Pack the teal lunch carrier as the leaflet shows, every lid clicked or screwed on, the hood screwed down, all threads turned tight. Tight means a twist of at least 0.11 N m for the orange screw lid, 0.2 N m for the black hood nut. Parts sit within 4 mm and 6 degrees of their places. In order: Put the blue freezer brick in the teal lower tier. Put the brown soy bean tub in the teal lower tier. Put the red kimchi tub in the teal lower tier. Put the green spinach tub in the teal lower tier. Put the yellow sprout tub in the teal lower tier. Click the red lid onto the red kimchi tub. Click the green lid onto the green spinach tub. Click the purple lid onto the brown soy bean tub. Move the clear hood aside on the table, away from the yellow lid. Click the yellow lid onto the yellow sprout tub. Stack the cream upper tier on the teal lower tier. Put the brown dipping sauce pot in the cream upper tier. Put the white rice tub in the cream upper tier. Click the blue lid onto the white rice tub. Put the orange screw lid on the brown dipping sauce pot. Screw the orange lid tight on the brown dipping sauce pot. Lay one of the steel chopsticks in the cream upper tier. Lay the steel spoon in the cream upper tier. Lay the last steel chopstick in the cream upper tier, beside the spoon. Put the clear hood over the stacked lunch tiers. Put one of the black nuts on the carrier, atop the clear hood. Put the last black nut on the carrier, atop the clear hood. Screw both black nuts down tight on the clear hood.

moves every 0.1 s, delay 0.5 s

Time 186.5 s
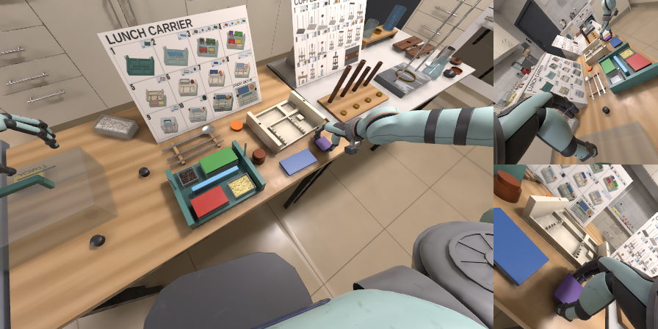C559 R573623345500600500451500587043t513511605i518566605m504567605e620533280 L408573295500600500446500416057t513496605i518426605m504426605e369523208

R474458490500500500500
R462471487
R453484484
R449490483e489504525
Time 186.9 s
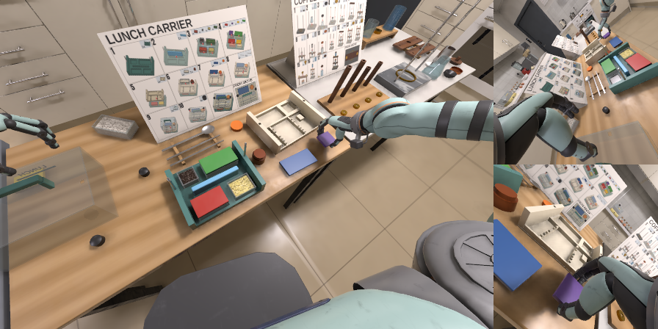C559 R573614345500600500451500587042t513511604i517566605m503567605e621528276 L408573295500600500446500416057t513496605i518426605m504426605e369523208

R449492482
R449493482
R449494481
R449493481500499500500
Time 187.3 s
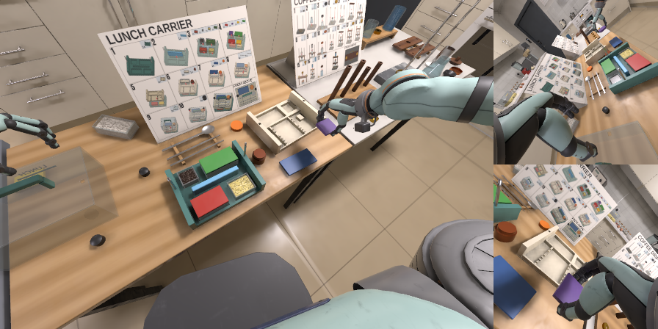C559 R562597341500600500451500587042t513511604i517566605m503567605e621524273 L408573296500600500446500416057t513496605i518426605m504426605e369523208

R449493482
R449493482e458503539
R449494482
R449493482
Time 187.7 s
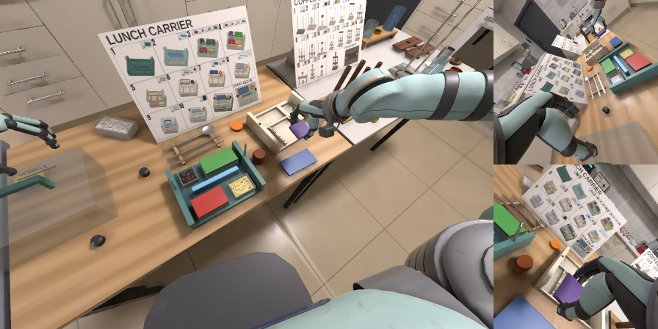C559 R539594334500600500451500587042t513511604i517566605m503567605e616527285 L408573296500600500446500416057t513496605i518426605m504426605e369523208

R449493481
R450493481500499501500
R450494482
R450494482
